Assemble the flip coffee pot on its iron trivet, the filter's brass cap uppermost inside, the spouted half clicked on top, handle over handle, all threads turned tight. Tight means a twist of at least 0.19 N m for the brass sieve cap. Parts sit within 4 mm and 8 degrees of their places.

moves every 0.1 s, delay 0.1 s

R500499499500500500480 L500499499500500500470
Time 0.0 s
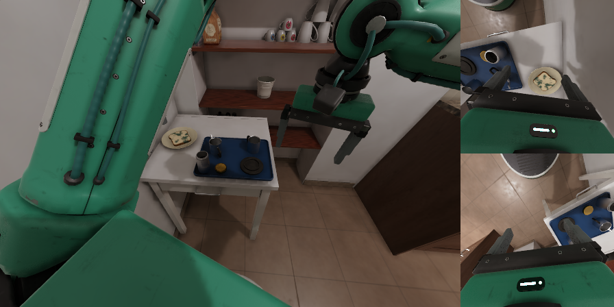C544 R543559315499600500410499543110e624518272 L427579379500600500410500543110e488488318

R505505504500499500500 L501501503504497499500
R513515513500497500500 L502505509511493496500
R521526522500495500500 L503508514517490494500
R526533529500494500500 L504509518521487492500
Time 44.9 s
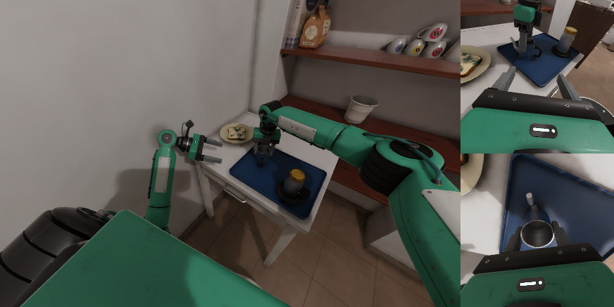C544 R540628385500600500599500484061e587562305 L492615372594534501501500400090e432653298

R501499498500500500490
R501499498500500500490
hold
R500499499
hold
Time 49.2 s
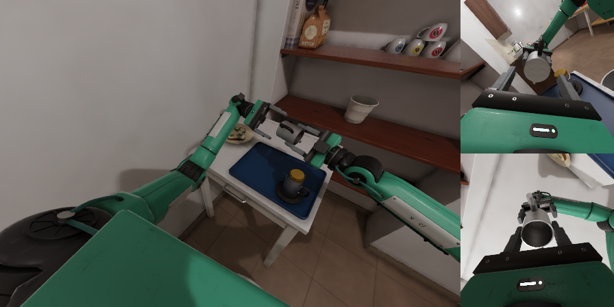C544 R556582362436500577445571455061e645596246 L545583373564500423445570455090e462618343

L516500479499500501500
L518499477
L514498481
R498499499 L507499489
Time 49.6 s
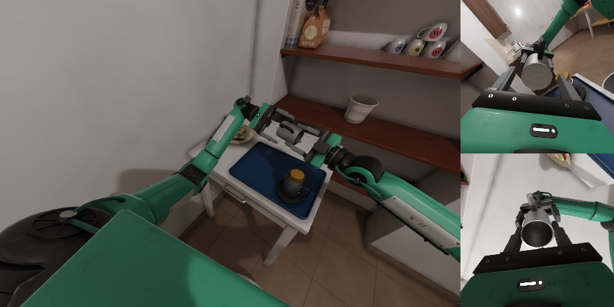C544 R556582362436500577445571455061e645596246 L551583366564500423445569454090e465621340

hold
hold
L499499500500500500460
L499499499500500500460
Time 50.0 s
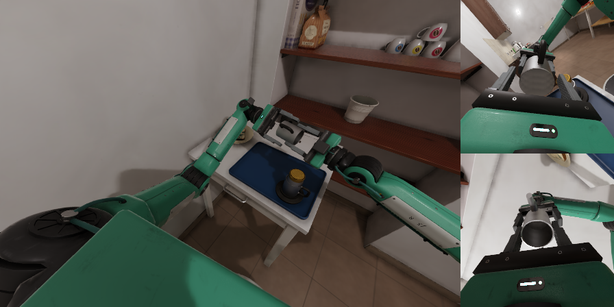C544 R556582362436500577445571455061e645596246 L553583363564500423445569454090e466622339

L499499499500500500460
L499499499500500499460
L499499499500500500490
L499499499500500500490
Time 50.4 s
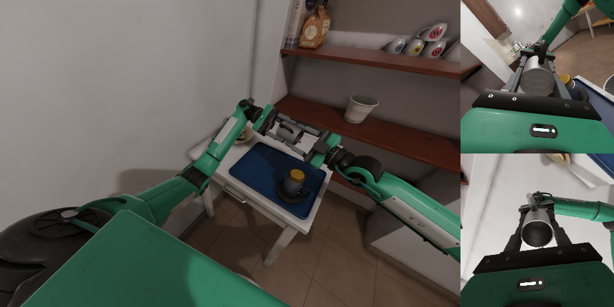C544 R556583362436500577446571455061e645596246 L553583363564500423445570454062e466622339

L499499499500500500490
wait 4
R499499499500500500525
hold
hold
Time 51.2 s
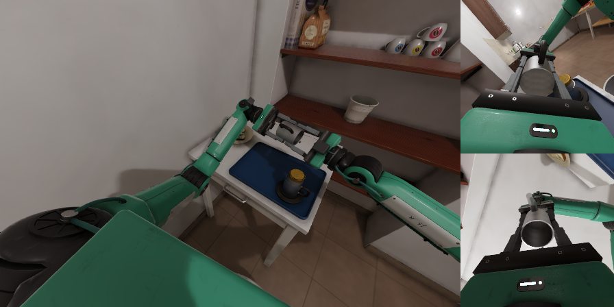C544 R556582362436500577446571455074e645596246 L553583363564500423445569454062e466622339

hold
hold
hold
R501499495
R508499486
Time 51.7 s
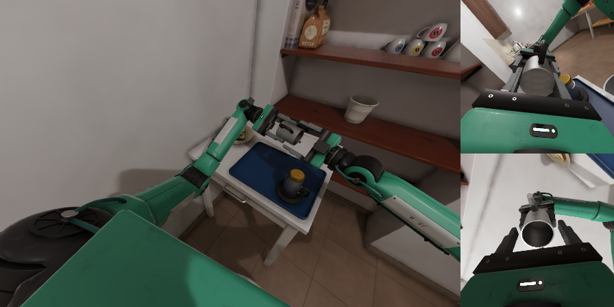C544 R556583362436500577445571455086e645596245 L553583363564500423445569454062e466622339

R517499477 L500500498501500502500
R522499471e517482468 L502501494503500508500
R524498469e510503462 L502502491505500514500
R526498465500500500500e504520455 L502503488507498520500
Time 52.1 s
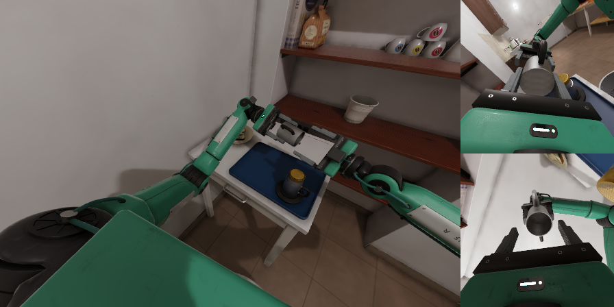C544 R566583351436500577445571455086e652590232 L553584361563510423437565456062e464620341

R530498461e500526448 L503504485509497525500
R533499459e497524445 L504505484510496528500
R533499459e495518446 L504505484510494528500
R533499461e495511448 L502505485511492528500
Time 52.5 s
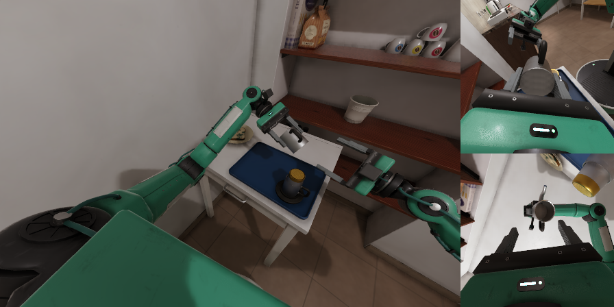C544 R578582336436500577446571455086e652597214 L555586356558539429420545459062e461614346

R531499462500500500500e494506451 L502505485512491528500e494467519
R526499469 L501504486512490527500e494462520
R519499477 L501504487512489526500e499461517
R511499488 L501504487513487524500e501458516
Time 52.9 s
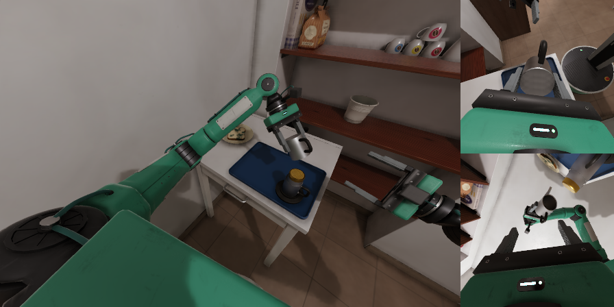C544 R591582321436500577446571455086e650598190 L556589350542575449414515451062e459597355

L501503487515486523500e502451516
L500502487515485523500e508449513
R498499499 L500501487516485522500e511443510
L500502487517485520500e515441506
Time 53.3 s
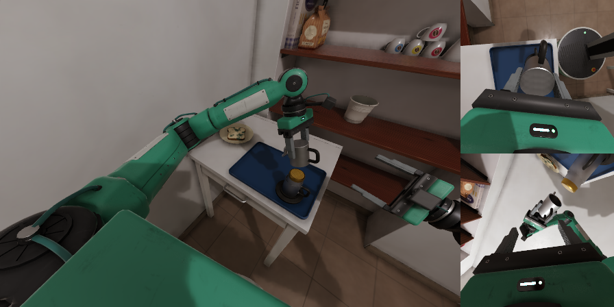C544 R592582320436500577446571455086e649598189 L557590345524593471422500437062e460582360

R499499499 L500503488517484518500e517441502
L499507490514487514500e518459498
L499512494511491510500e515481497
L499511497506495505500e509496498
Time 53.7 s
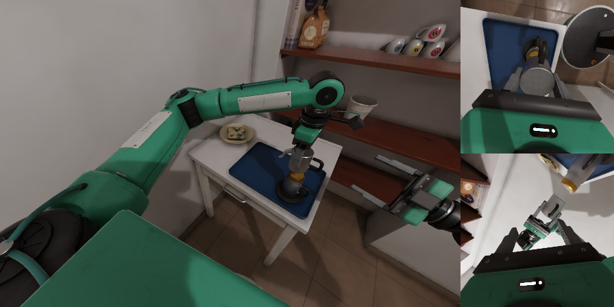C544 R592583320436500577446571455086e649599189 L557594341502600498438500422062e468559361

hold
hold
L498498499500500500500
hold
L499499499
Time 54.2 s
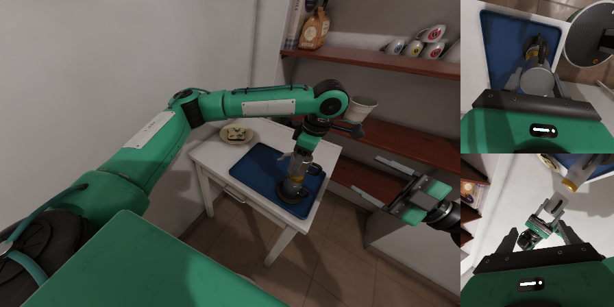C544 R592583320436500577446571455086e649599189 L558596341500600500439500420062e469559360

hold
hold
R500500500
hold
hold
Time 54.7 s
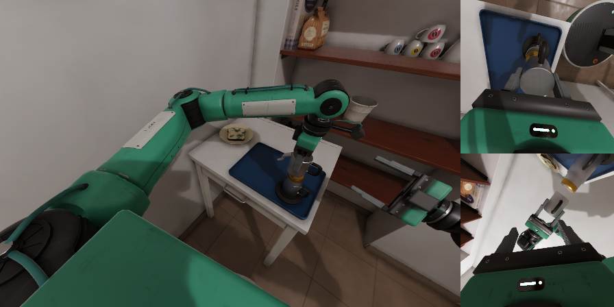C544 R592583320436500577446571455086e649599189 L558596340500600500439500421062e469559360

hold
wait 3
L504504499500498500500
L508511499500497500500
L506517499
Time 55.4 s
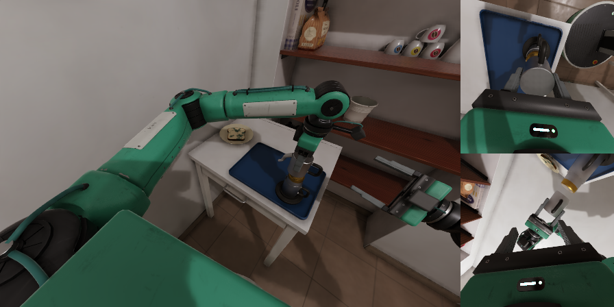C544 R593583320436500577446571455086e649599189 L559598340500600500441500419062e470559360

L501520500
L498522500
L498522500
L499517499
